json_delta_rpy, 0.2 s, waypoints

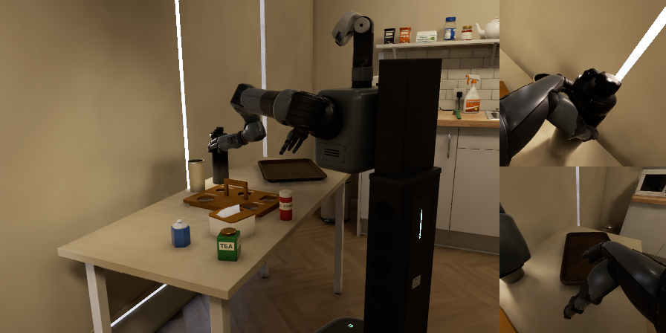R 518 -122 923, 48 31 -82, 55 -84 0, 96, tips 17 -13 122, 29 106 123, 6 107 125, -18 107 121. L 785 33 920, 84 -21 -50, -24 -97 1, 71, tips 18 -4 124, 28 -92 126, 6 -91 125, -14 -43 57. Base. Camera -720 1089 1269, 75 -62 -24, -64 -77 -3

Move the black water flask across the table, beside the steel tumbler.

{"right": {"position": {"x": -0.5, "y": 0.5, "z": 0.4}, "rotation": {"roll": 0.1, "pitch": -0.1, "yaw": 0.0}, "thumb": {"thumb_x": 0.0, "thumb_y": 0.1, "thumb_z": 0.0}, "index": {"index_x": 0.0, "index_y": -0.1, "index_z": 0.0}, "middle": {"middle_x": 0.0, "middle_y": -0.1, "middle_z": 0.0}, "ring": {"ring_x": 0.0, "ring_y": -0.1, "ring_z": 0.0}}, "left": {"position": {"x": -1.1, "y": 0.3, "z": 1.0}, "rotation": {"roll": 0.3, "pitch": 0.6, "yaw": 0.0}, "grip": 0.81, "thumb": {"thumb_x": -0.2, "thumb_y": 4.9, "thumb_z": -0.1}, "index": {"index_x": 0.3, "index_y": -5.2, "index_z": -0.2}, "middle": {"middle_x": 0.0, "middle_y": -5.2, "middle_z": 0.0}, "ring": {"ring_x": 0.1, "ring_y": 0.4, "ring_z": 0.0}}, "base": {"forward": 0.8, "left": 0.0, "turn_left": 0.0}}
